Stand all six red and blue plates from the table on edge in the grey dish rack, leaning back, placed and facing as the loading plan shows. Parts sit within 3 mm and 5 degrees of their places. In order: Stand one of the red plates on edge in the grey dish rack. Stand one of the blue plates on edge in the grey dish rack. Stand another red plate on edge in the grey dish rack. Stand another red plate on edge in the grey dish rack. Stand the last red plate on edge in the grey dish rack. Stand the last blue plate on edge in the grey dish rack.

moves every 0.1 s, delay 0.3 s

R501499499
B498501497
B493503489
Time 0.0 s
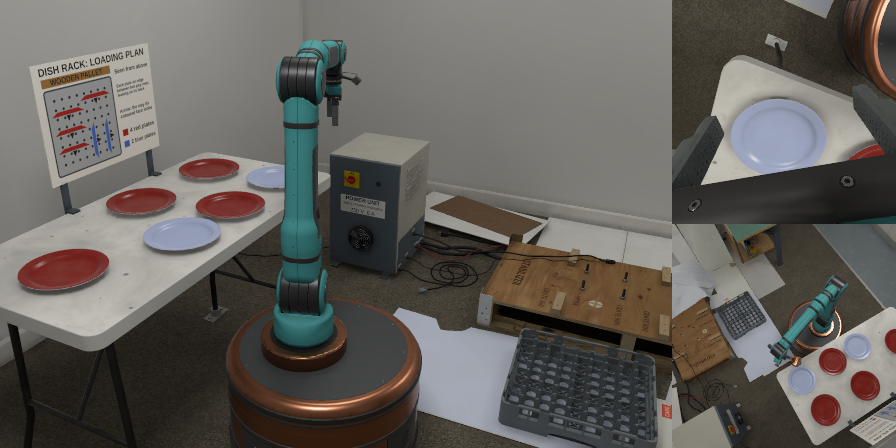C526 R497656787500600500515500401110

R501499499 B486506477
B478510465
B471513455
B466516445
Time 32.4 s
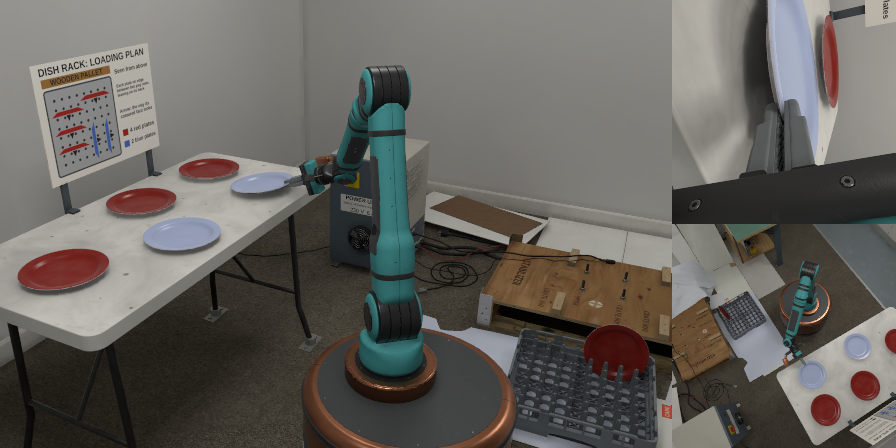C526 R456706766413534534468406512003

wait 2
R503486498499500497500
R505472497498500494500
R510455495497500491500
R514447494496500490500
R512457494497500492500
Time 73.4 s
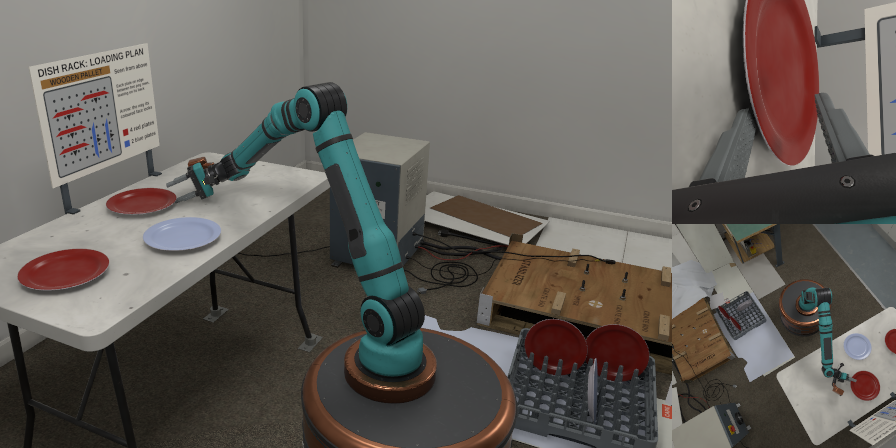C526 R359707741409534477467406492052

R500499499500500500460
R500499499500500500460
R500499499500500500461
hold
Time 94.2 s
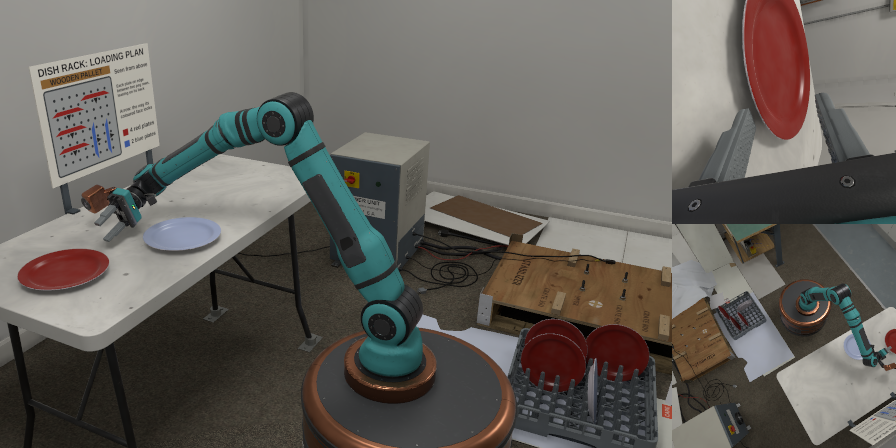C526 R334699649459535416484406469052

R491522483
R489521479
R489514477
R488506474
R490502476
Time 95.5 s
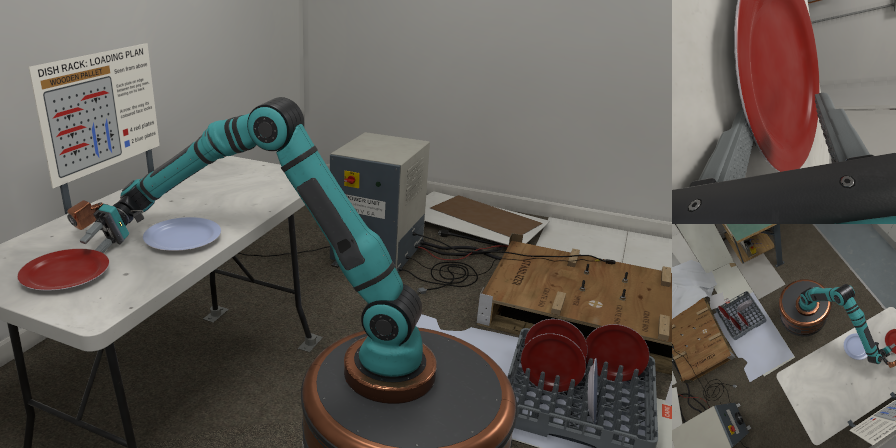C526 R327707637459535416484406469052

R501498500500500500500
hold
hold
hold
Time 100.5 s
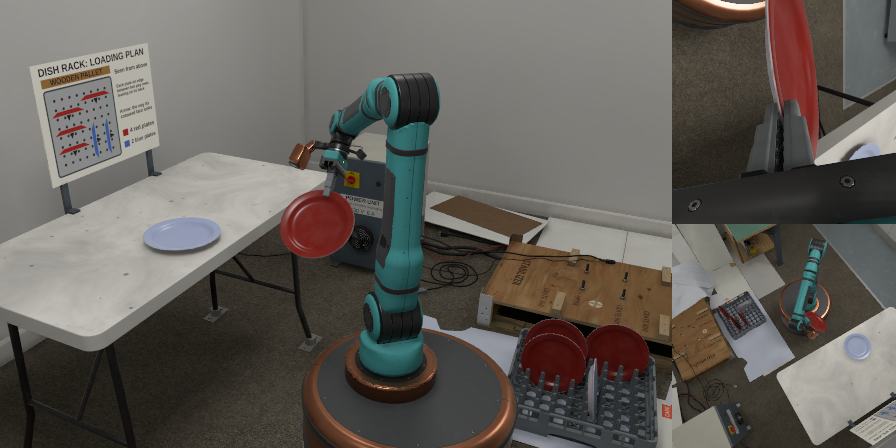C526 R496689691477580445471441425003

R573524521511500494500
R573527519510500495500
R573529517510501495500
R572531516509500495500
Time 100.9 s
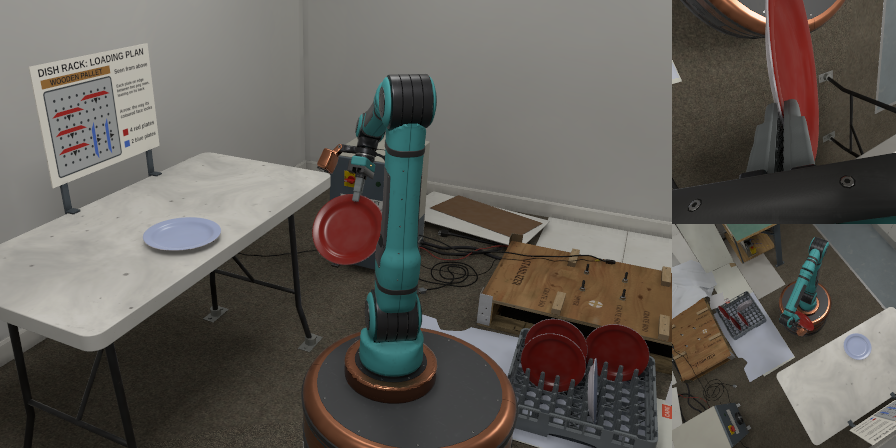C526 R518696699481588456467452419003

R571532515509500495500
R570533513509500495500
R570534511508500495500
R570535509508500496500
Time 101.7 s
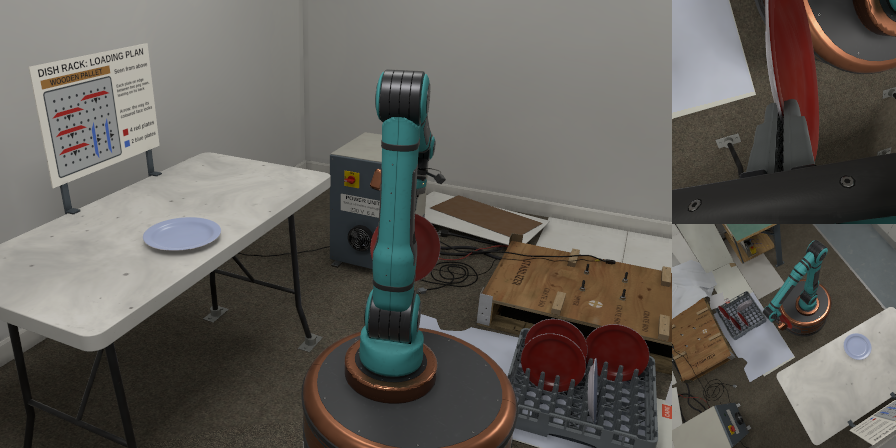C526 R566718709490596476462474411003

R568539503507500497500
R568539502507500497500
R568539501507500497500
R568539500507499497500
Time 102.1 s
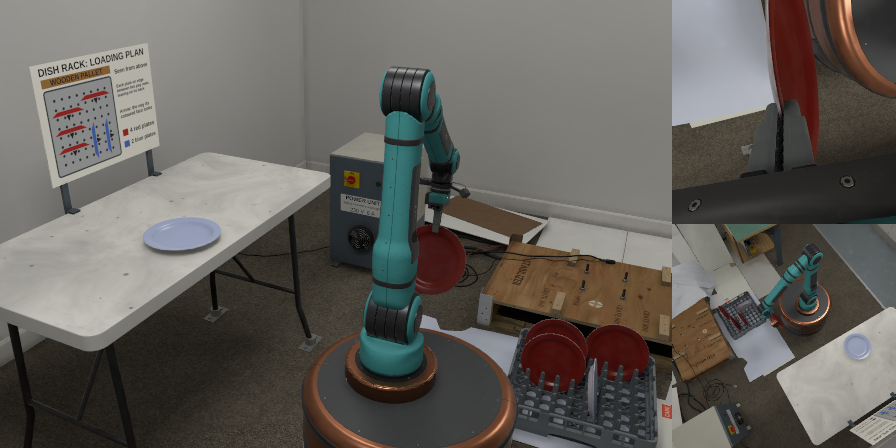C526 R584728711493598483462482409003

R567540500507499497500
R567540499507500497500
R567540498506500497500
R567540497506500497500
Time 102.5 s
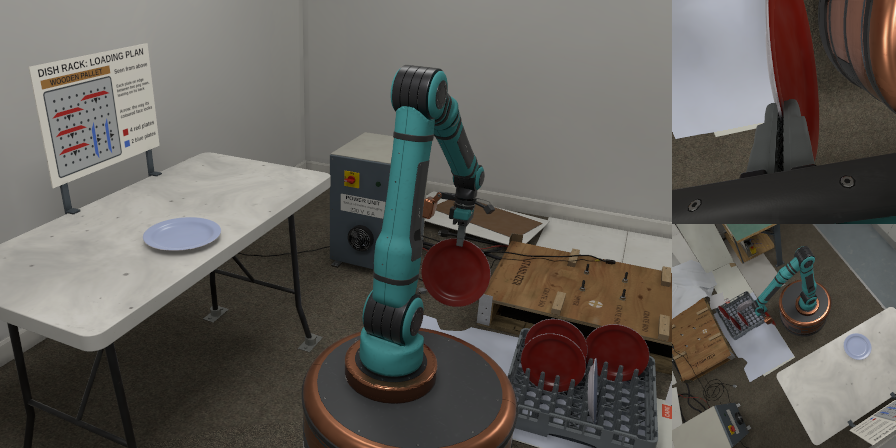C526 R608743711496600492462491408003

R567540497505500498500
R567541496505500498500
R567541496505500498500
R565542494505501497500
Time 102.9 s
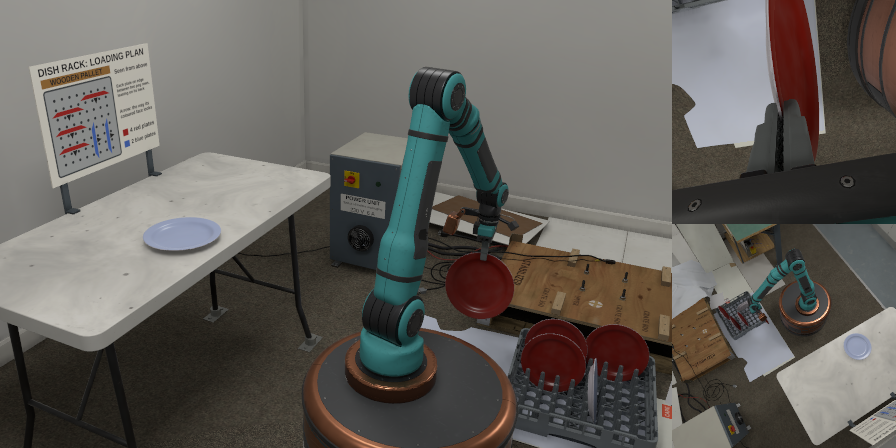C526 R629756711498600499462498407003

R565543493505501497500
R563544492
R563546491504501498500
R561547490503501498500
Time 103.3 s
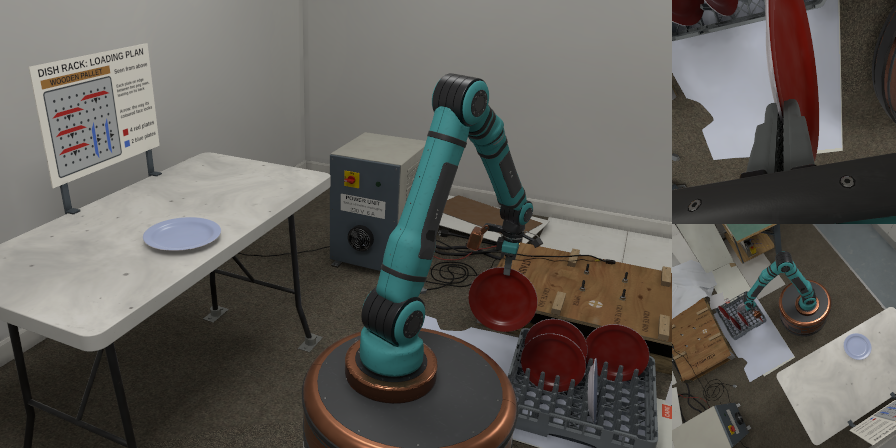C526 R649769710500600504462504408003

R559549488503501498500
R556551487503501498500
R553553487503501498500
R548554487502501498500
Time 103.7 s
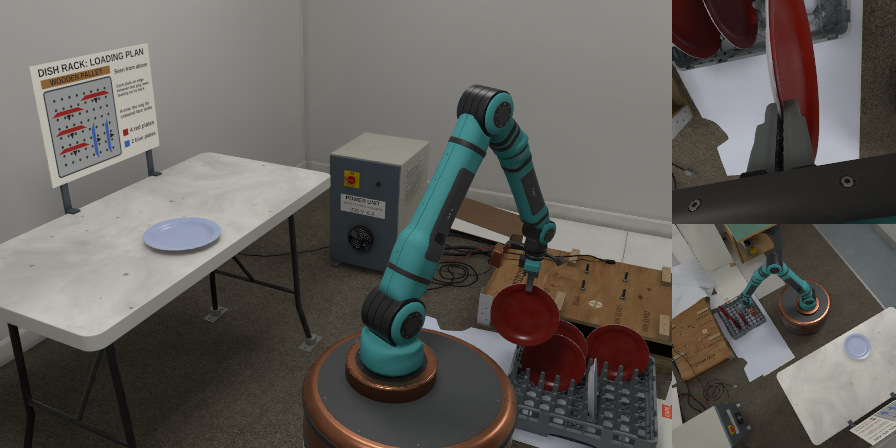C526 R667782707502600508461508408003

R540552488502501498500
R530546490
R521538492
R512528496
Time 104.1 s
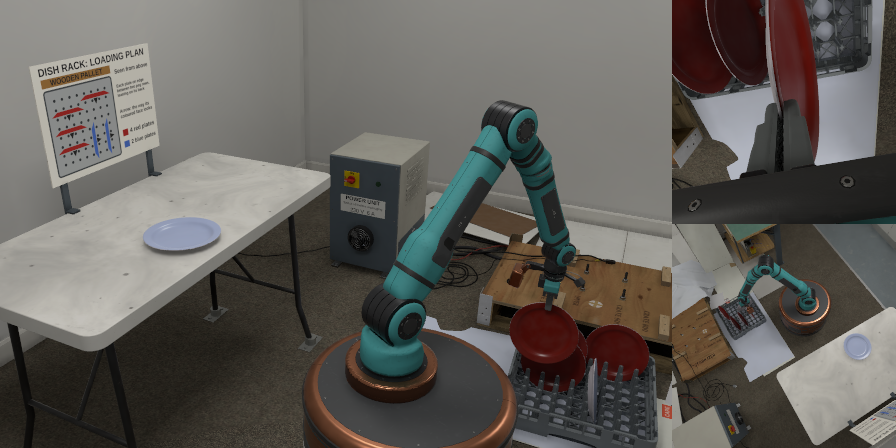C526 R683798703503599510460511409003

R506519498
R502510499
hold
hold
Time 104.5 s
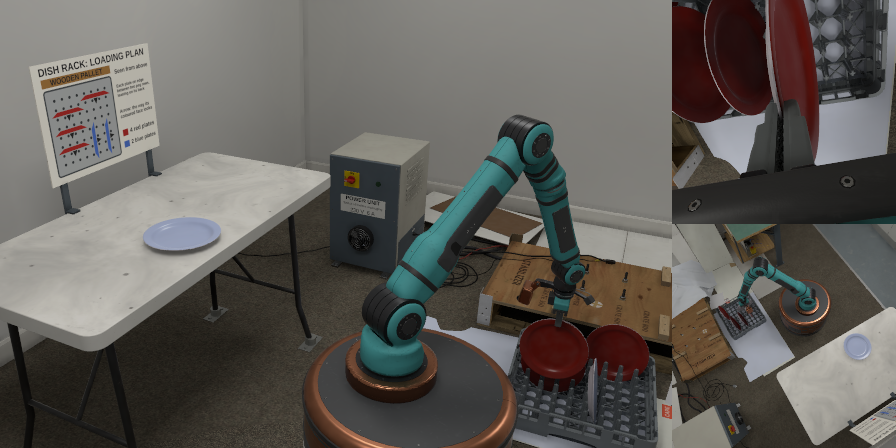C526 R692812701505599512460512409003

hold
hold
hold
hold
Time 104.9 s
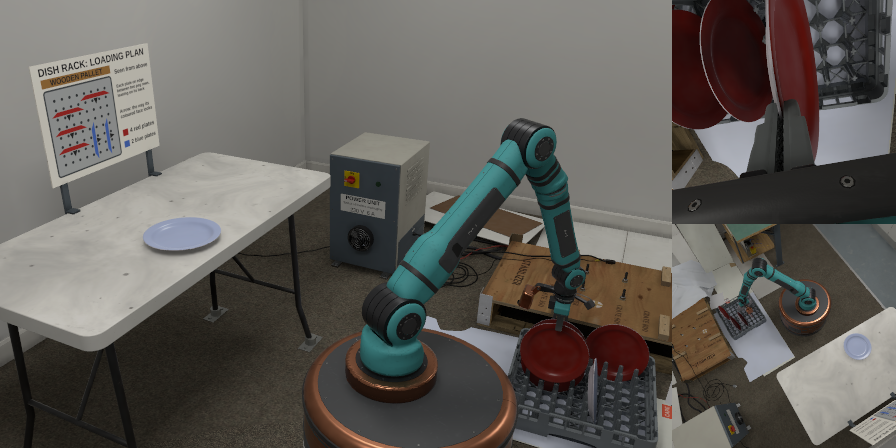C526 R692815700505599512460512409003

R499498499
R498498498
hold
R499498499
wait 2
R499516499501500499500
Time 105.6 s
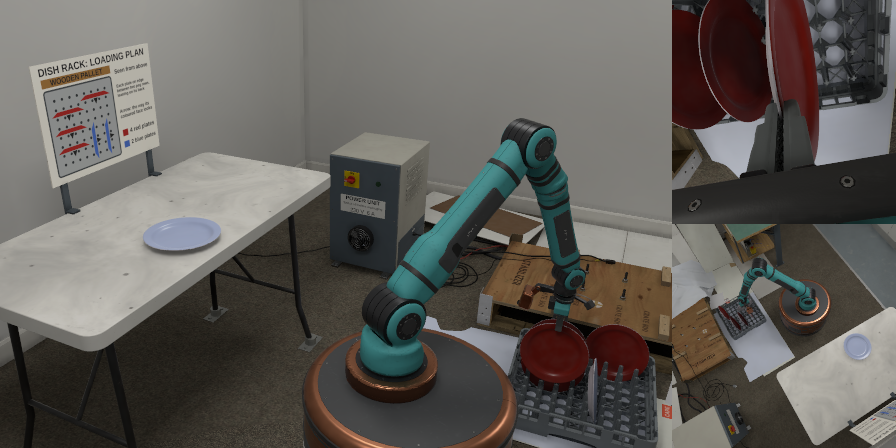C526 R692815700505599512460512409003

R499535498502501499500
R499553497501501499500
R499560497
R499556500498500500500
R500547502497500501500
R501533504496500502500
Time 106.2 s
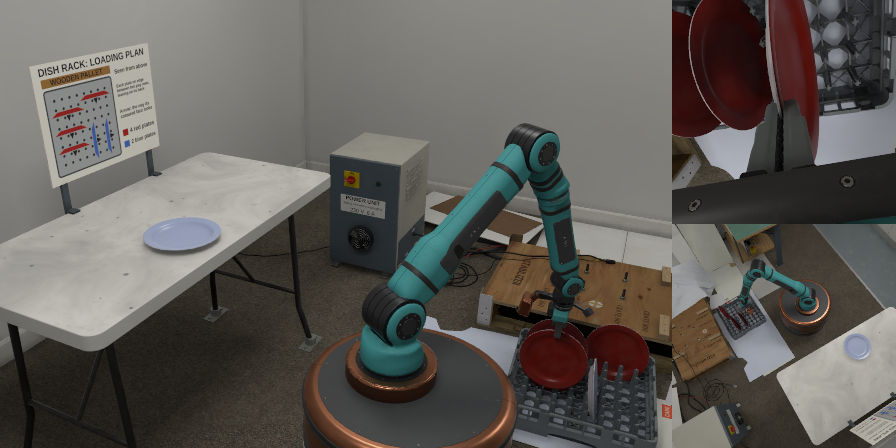C526 R692823700506599513459514410003

R501521504496500502500
R502511504
R501506503498500500540
R500503501499500500540
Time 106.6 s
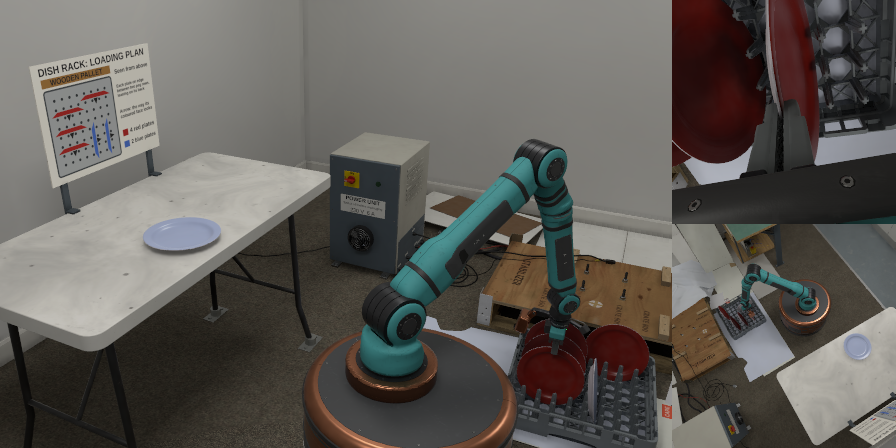C526 R692841700504599509459510409003

R500501501500500500540
R500499500500500500521
hold
hold
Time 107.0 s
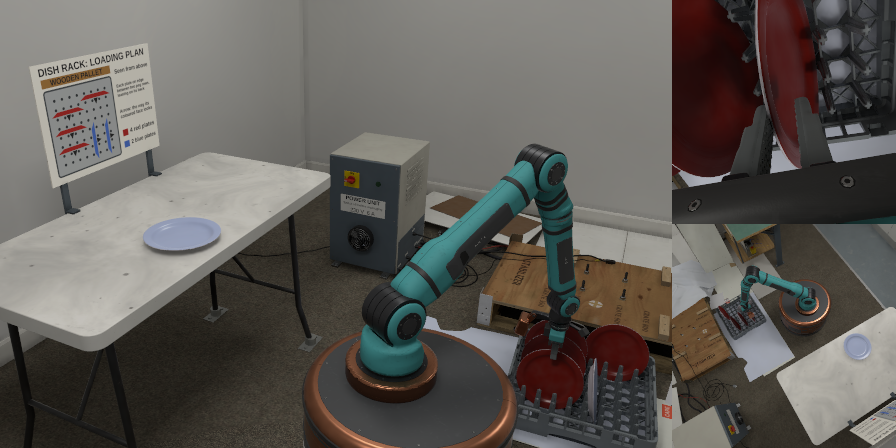C526 R693843701504600507459508409041

hold
hold
R499485499
R497471498
R489455498499500501500
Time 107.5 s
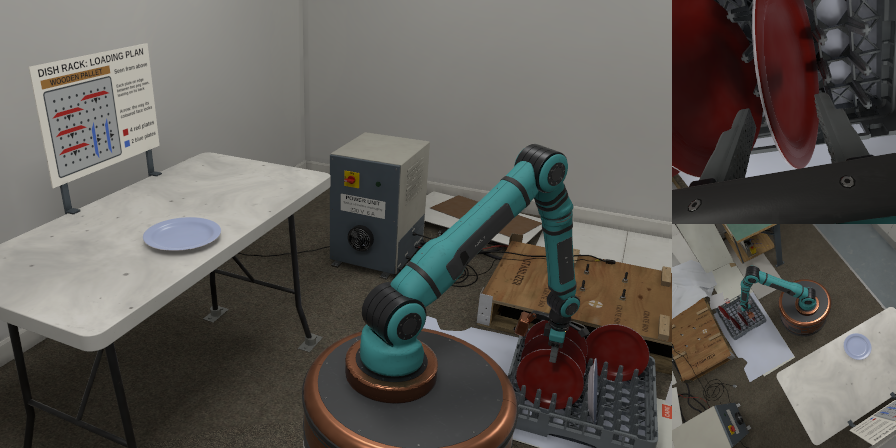C526 R693843701504600507459508409052

R477448498499501503500
R462447499497502505500
R449449499496503506500
R440454498495504507500
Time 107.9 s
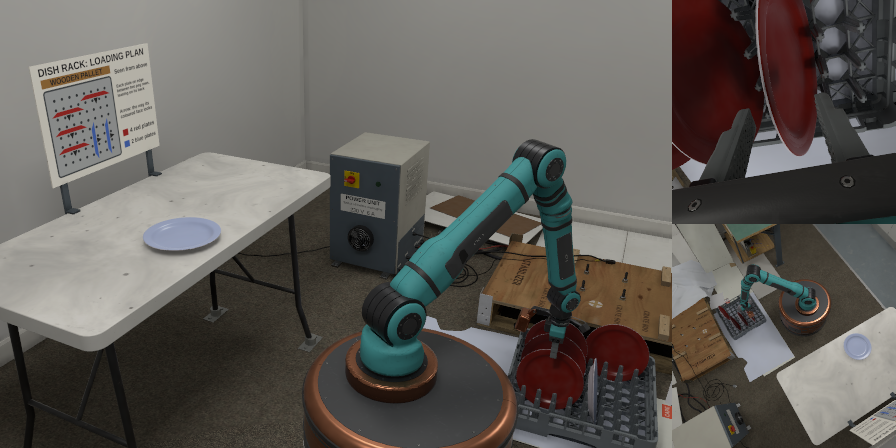C526 R691835701503600507459508409052

R434457497494504508500
R431460497494504509500
R429462496494505509500
R429463496493505509500
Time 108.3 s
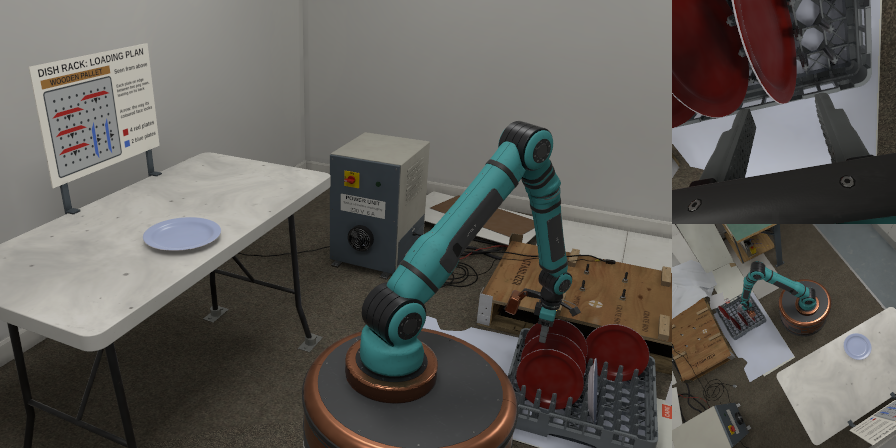C526 R676819700497600503456501410052

R429463495493505508500
R430463495493505508500
R430462495493505508500
R430461496493505508500
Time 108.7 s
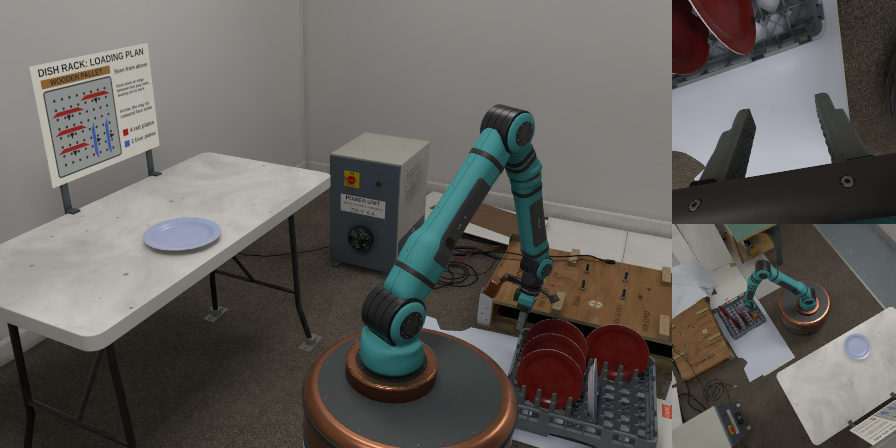C526 R654807699488599497452492413052

R430461496493505508500
R430460497493505508500
R430460497493505508500
R430460497493505508500
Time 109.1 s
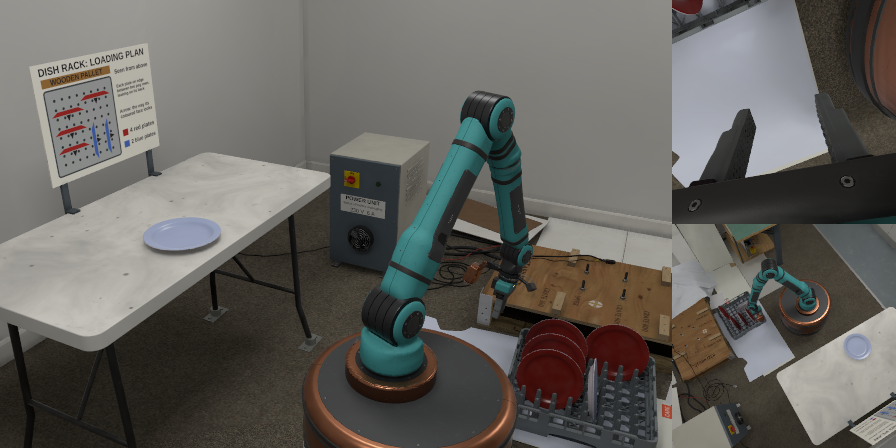C526 R632796698481598490448481417052

R430460497493505508500
R431460497493505508500
R430460497493505508500
R430461497493504509500
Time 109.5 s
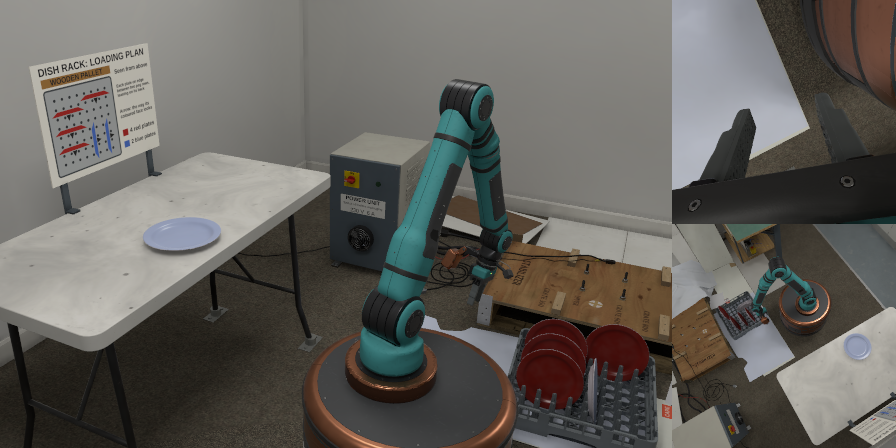C526 R610783697473595484446471421052

R430461497493505509500
R430461497493505509500
R430460497493505509500
R430461496493505509500
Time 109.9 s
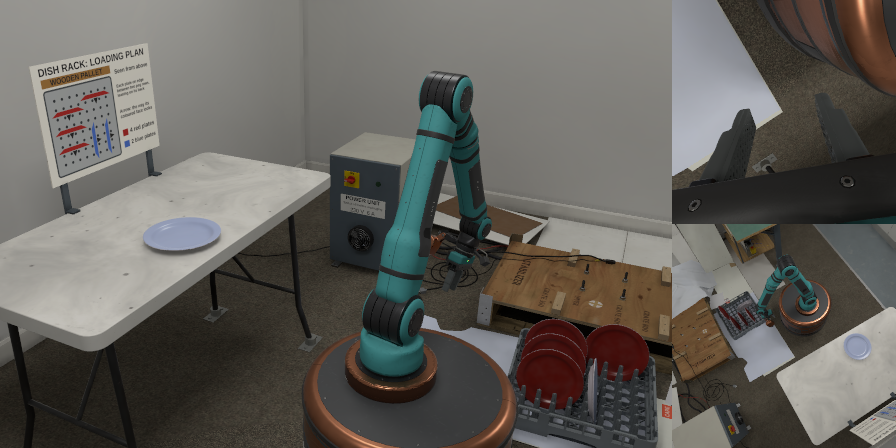C526 R588771697464591479444461427052

R430461496492505509500
R430460495492505509500
R430460495492505509500
R430460495493504509500
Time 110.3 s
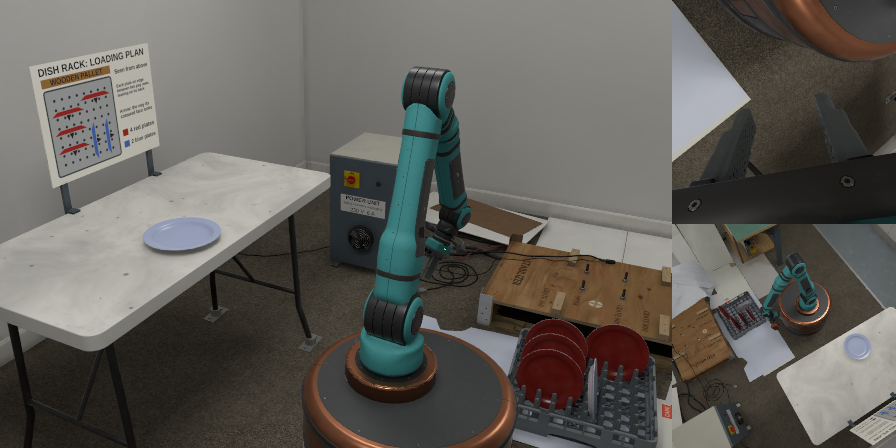C526 R569760696457587475444452432052

R430460495493504509500
R431459494493505508500
R431459494493505508500
R431458493493505508500
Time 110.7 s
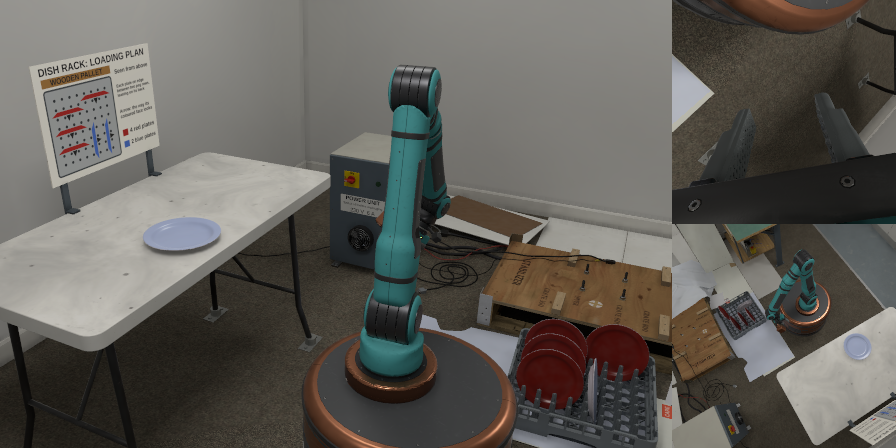C526 R544747695448580469446441440052

R432458493493505508500
R432458493493505508500
R432457493493505508500
R432457492494505508500
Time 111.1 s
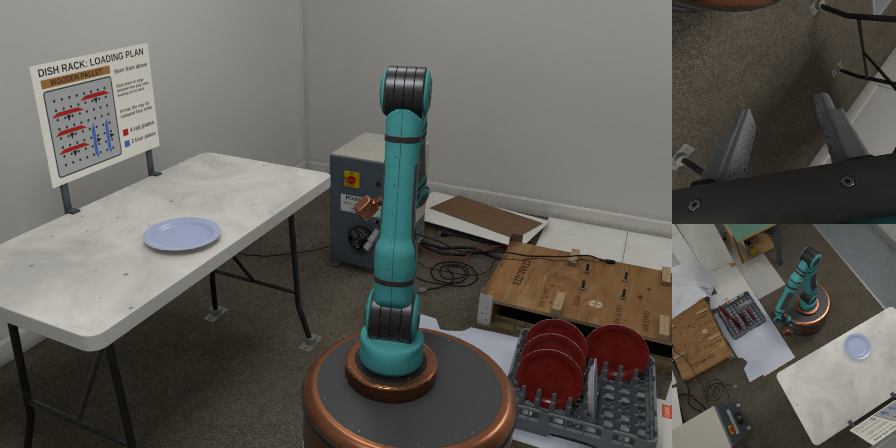C526 R522734693441573466448433447052

R432458492493505508500
R431458491493505509500
R431459492493505509500
R430460493493505509500
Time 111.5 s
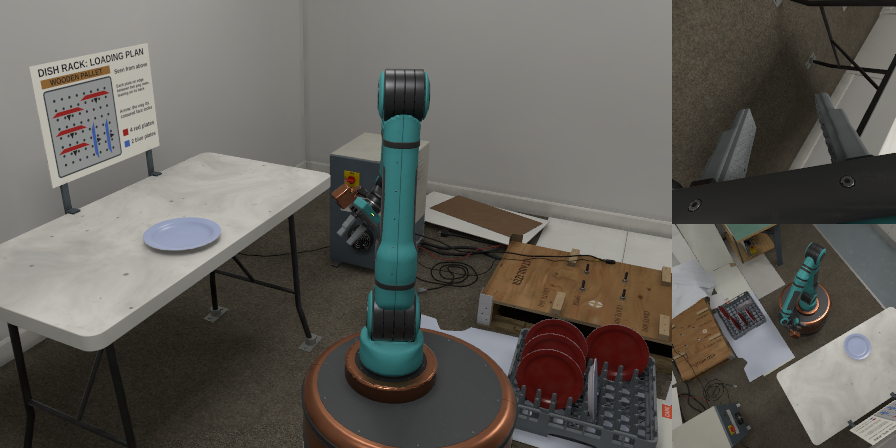C526 R501722691434566464450426455052

R429461494493505509500
R428463496492504509500
R427466497492504509500
R426470500492504509500
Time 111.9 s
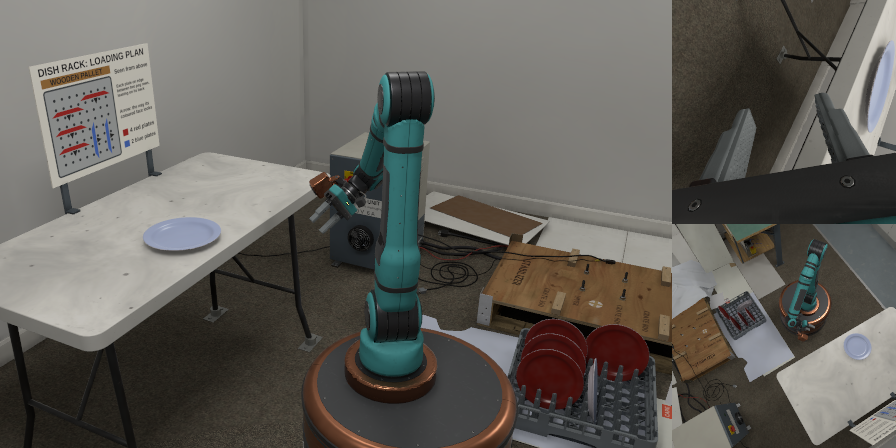C526 R482711689428559463454420462052

R425474501492505509500
R424480502491505509500
R423485502492505508500
R427492500492504507500
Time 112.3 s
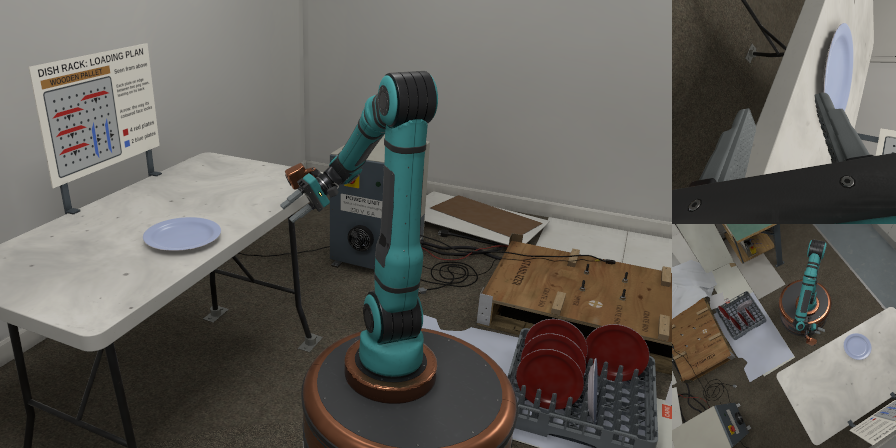C526 R456699688421548461460413472052

R433498499493504505500
R445505497495504504500
R457508497496503503500
R470509496
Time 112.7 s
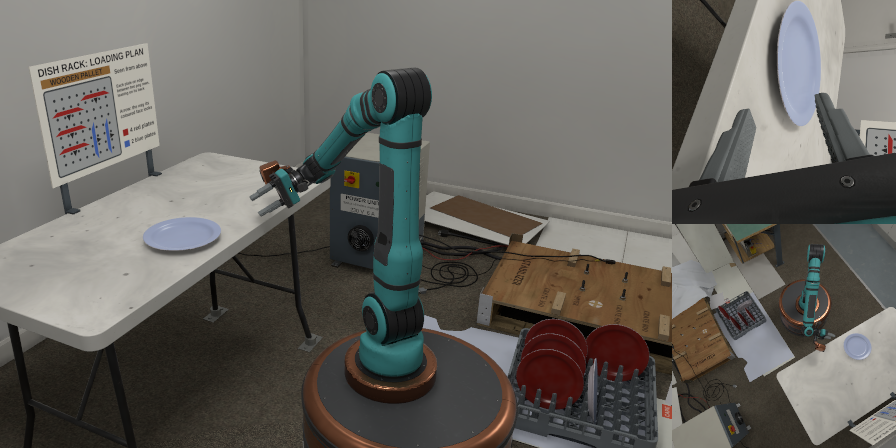C526 R433695688416539461466408481052

R481508497
R490505497
hold
hold
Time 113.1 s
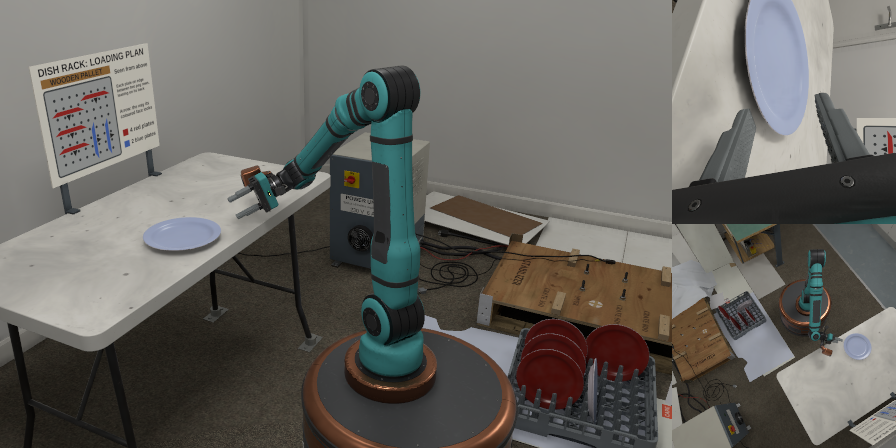C526 R419698687415535461468406486052

hold
R492511497
R484521493
R478524491
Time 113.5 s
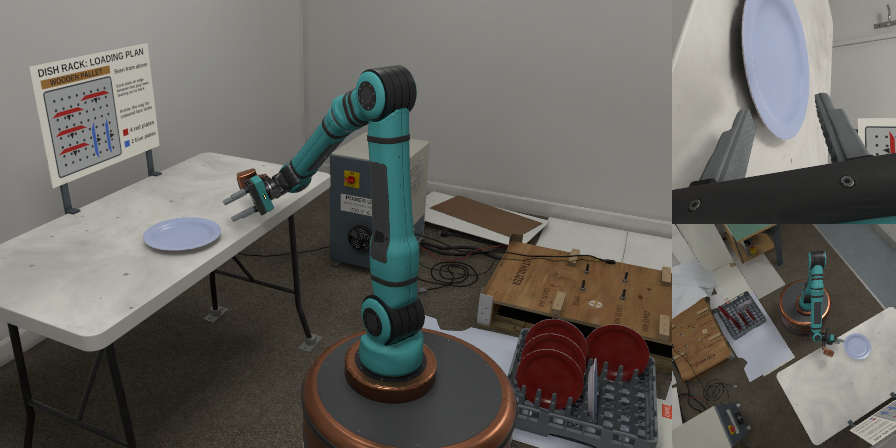C526 R418699687414534462469406486052

R477518489
R475510488
R474504487
R479501490
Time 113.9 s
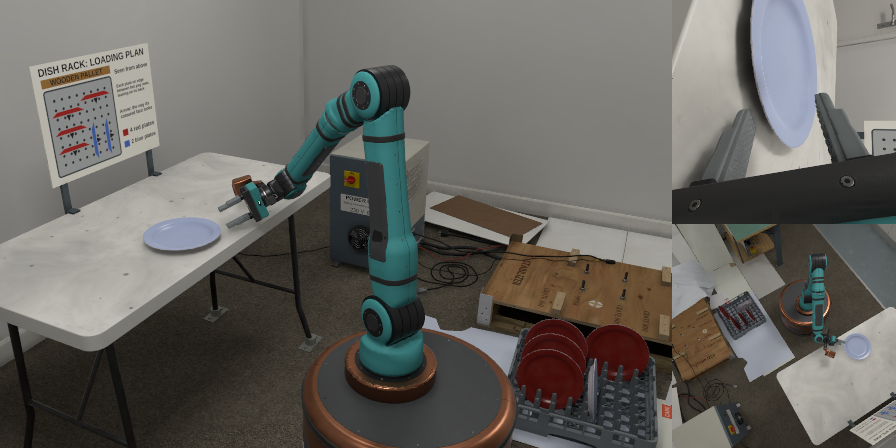C526 R413705685414534462468406486052

R486500493
R494499496500501500500
hold
hold
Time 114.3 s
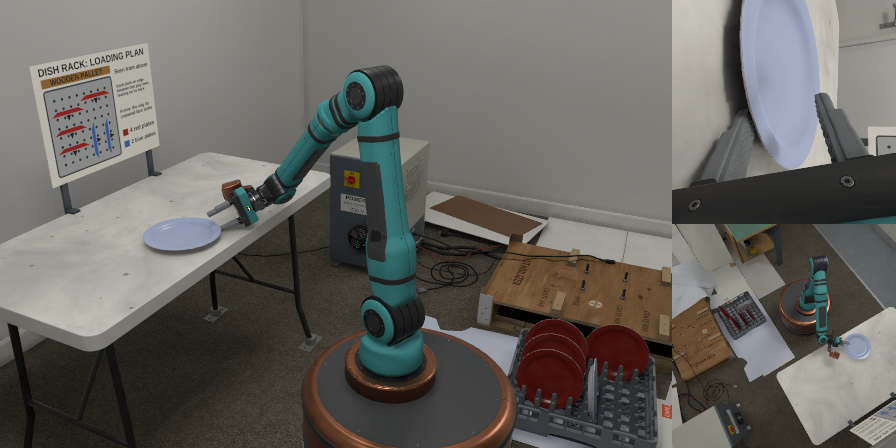C526 R405707682414534462468406486052

R500499499500500500460
R500499499500500500460
R500499499500500500460
R500499499500500500472
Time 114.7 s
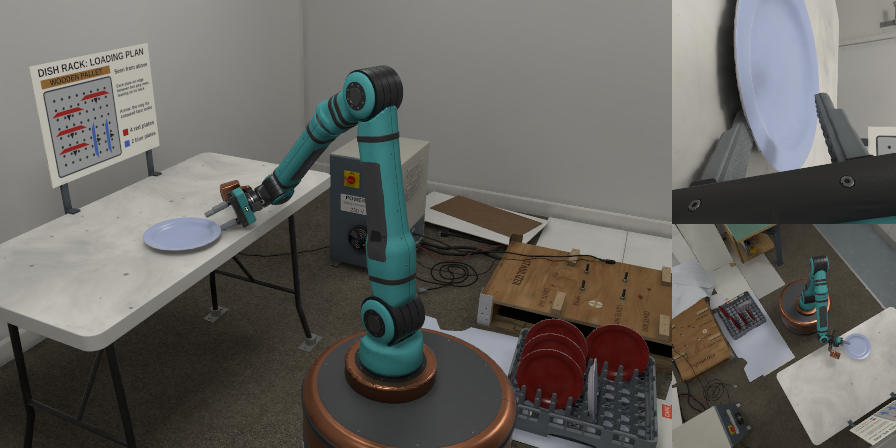C526 R404707681414534462468406487050

hold
hold
hold
hold
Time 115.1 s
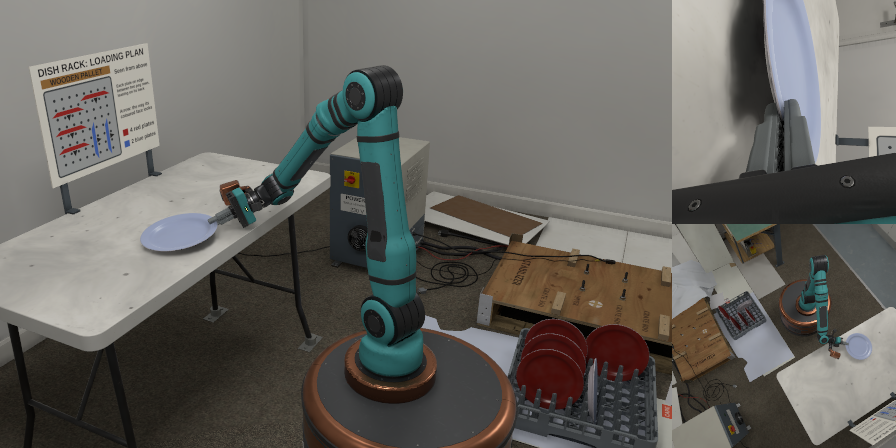C526 R404707681414535462468406487003

hold
R501498500
hold
R502498500
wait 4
R502486500501500498500
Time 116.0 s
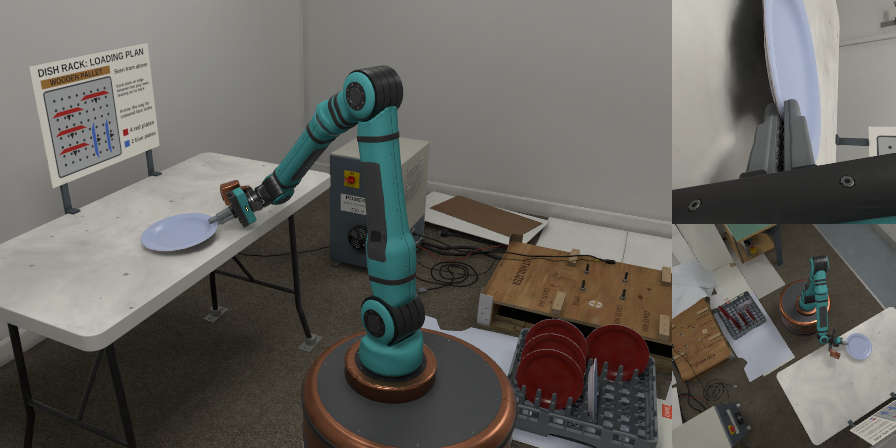C526 R404707681414535462468406487003

R505472501503500495500
R510455503505500491500
R514448505505500490500
R512458505504500492500
R507474503
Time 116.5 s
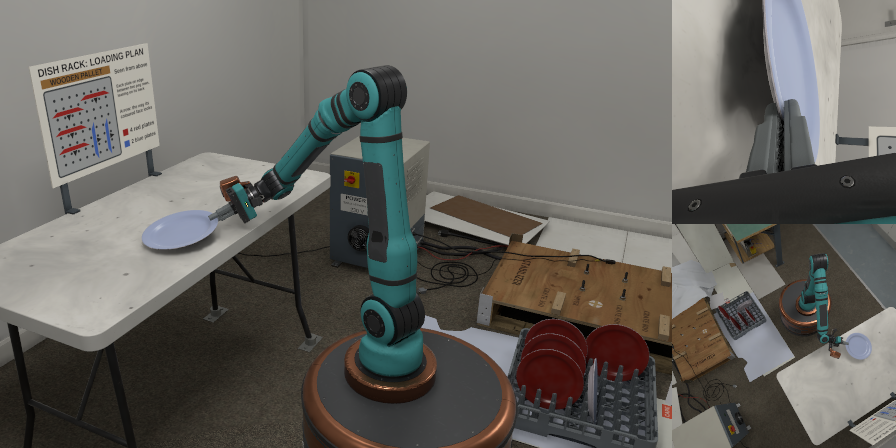C526 R405701682416540463463408484003

hold
hold
hold
R501498499
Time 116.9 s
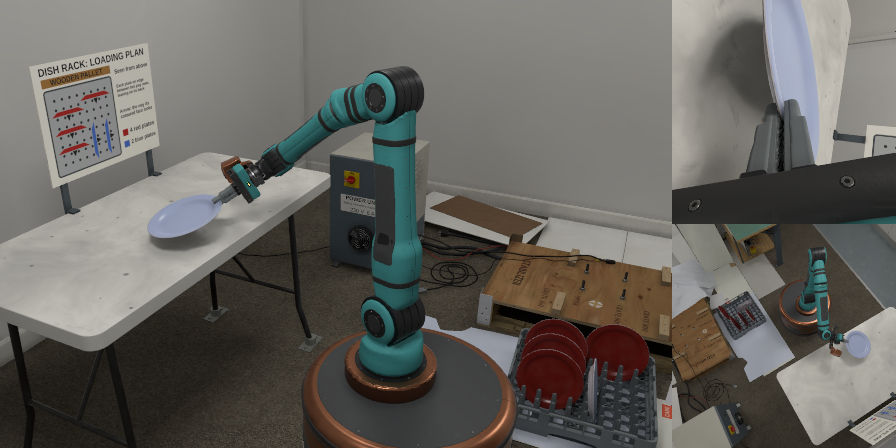C526 R408691683419548465456412481003

R503498499
R512496500500503501500
R524493501500506501500
R539488503500510500500
R551486506499513500500
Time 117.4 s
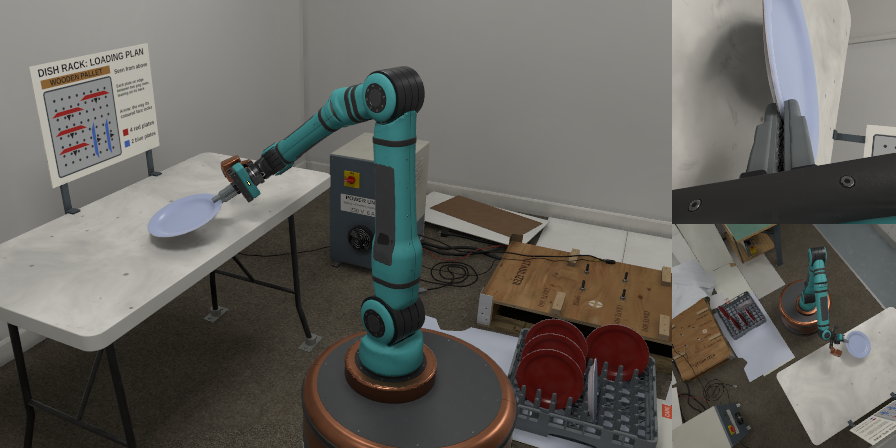C526 R409690683419548465456412481003

R561484508499516499500
R567484509500517499500
R571484510500518499500
R573485511501518499500
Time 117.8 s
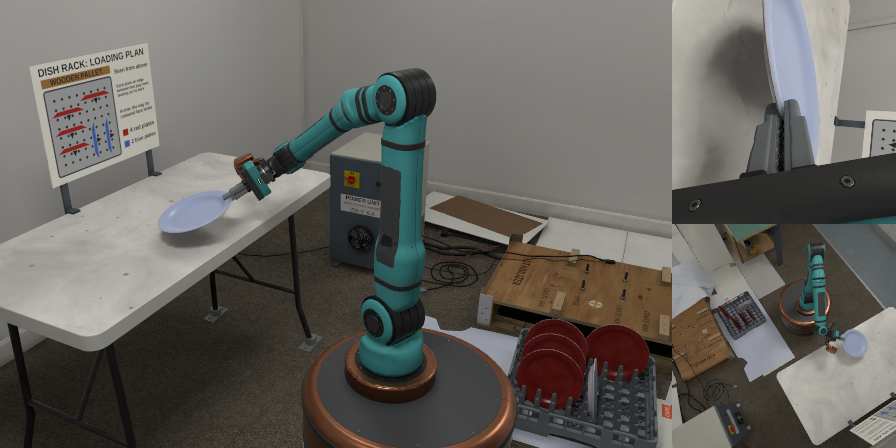C526 R421687685416548474454412486003

R574486511500519498500
R575487510500519498500
R575488510500520497500
R576491509500520496500
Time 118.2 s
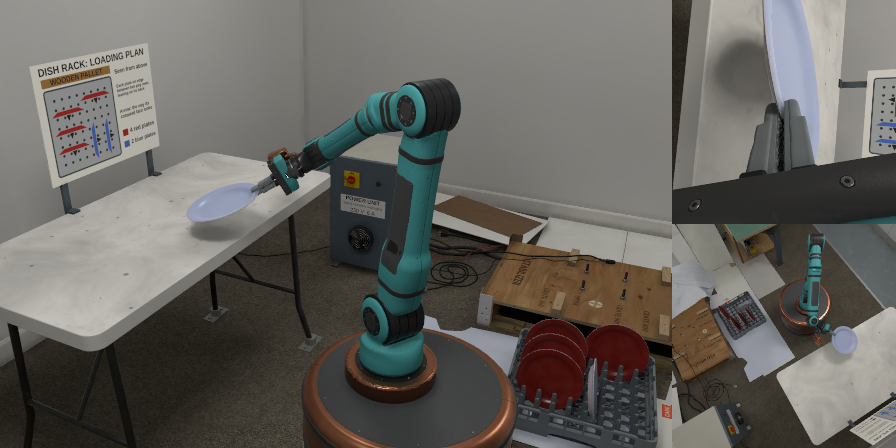C526 R443683688413549490451413496003

R576493509500521495500
R577495508500522495500
R578498507499523494500
R578501507498523493500
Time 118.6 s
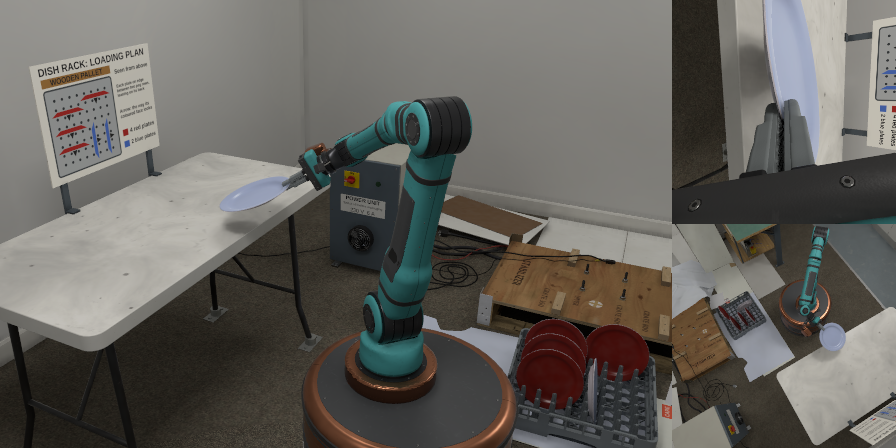C526 R464680691414551507449414505003

R578504507497524492500
R576508507496524492500
R575511507495525492500
R573513507494524492500
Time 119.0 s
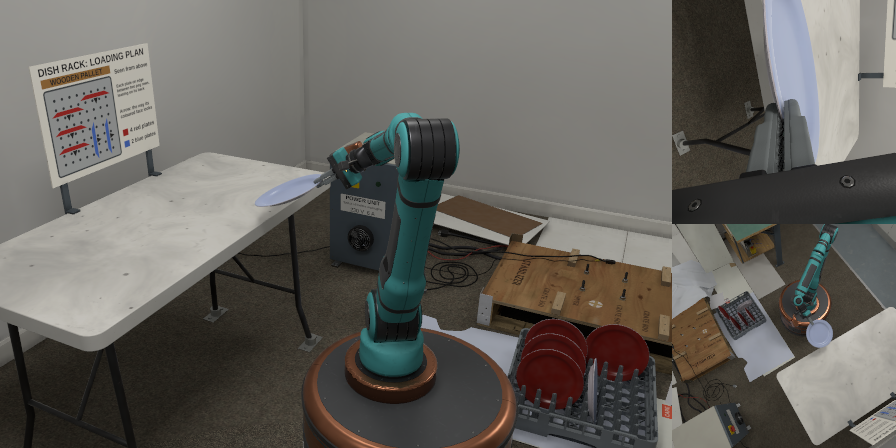C526 R491679694423558528446418521003

R572516507493524492500
R571518507493524492500
R572520506492524492500
R572521505492524492500
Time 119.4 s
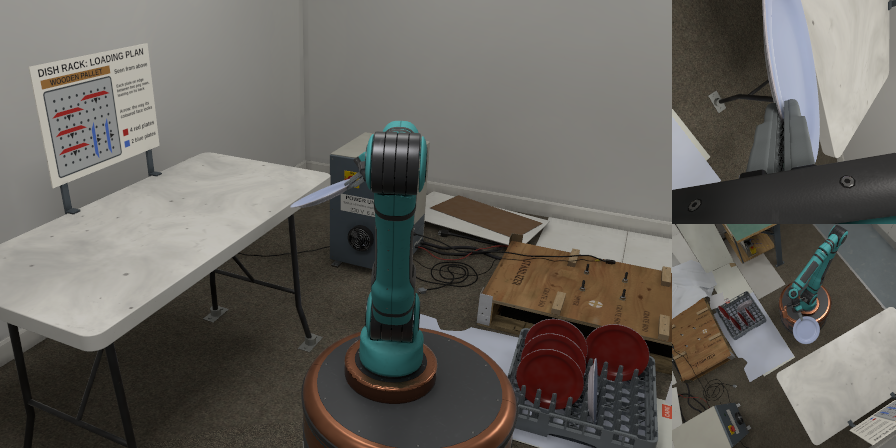C526 R514683696438566543448425540003

R573522505491524493500
R573524503491524493500
R574525502490524494500
R574526500490524494500
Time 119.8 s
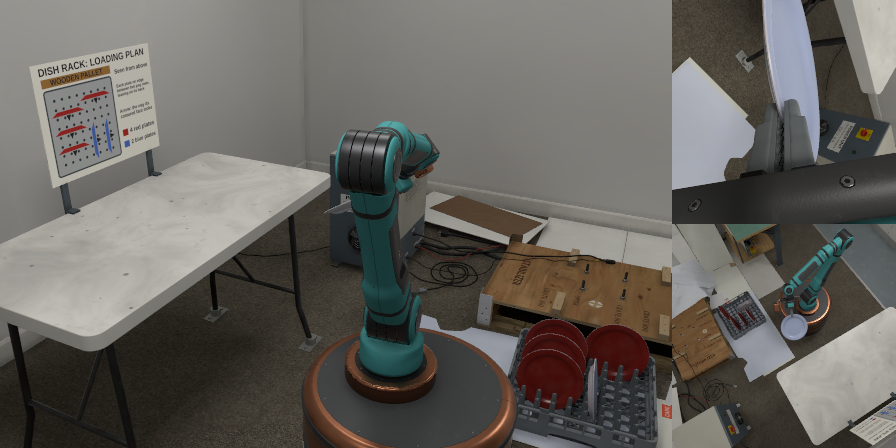C526 R536689698457574551454433559003

R575527499489524495500
R576528497489523495500
R576529495489523496500
R576529494490523497500
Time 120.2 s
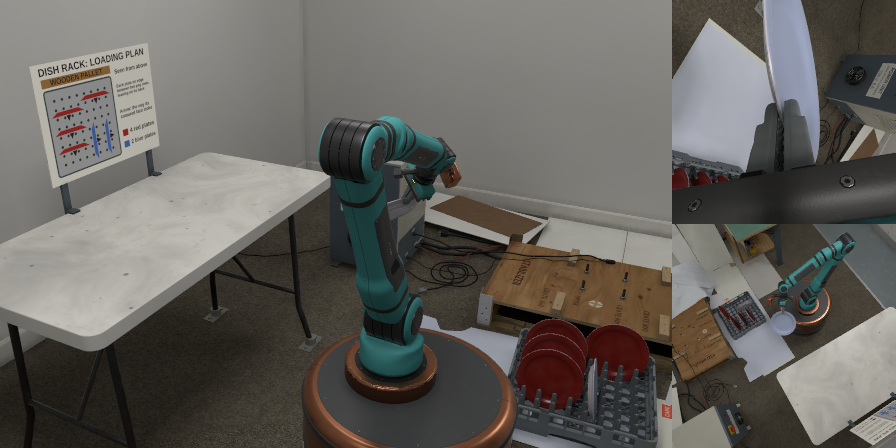C526 R556696698473581552466442574003

R575530492490524497500
R574530491490524498500
R573531489489523499500
R572532488489523500500
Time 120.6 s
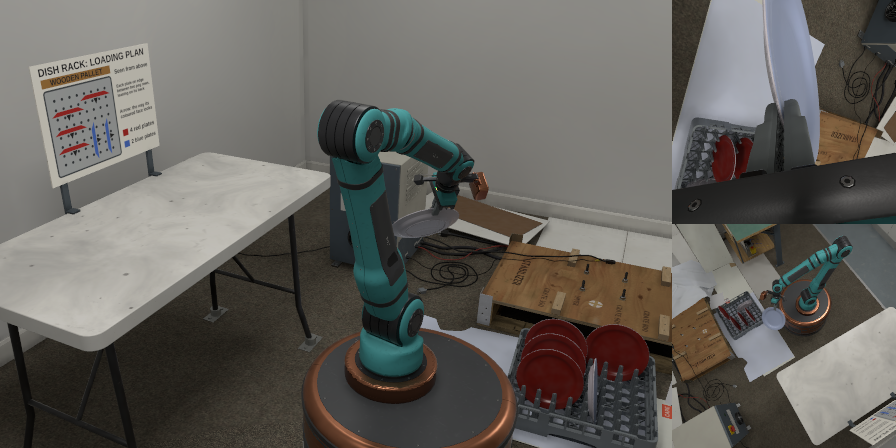C526 R580705697489588547484452586003

R572533487490524500500
R571533487491524501500
R570534486491524501500
R569535486491524502500
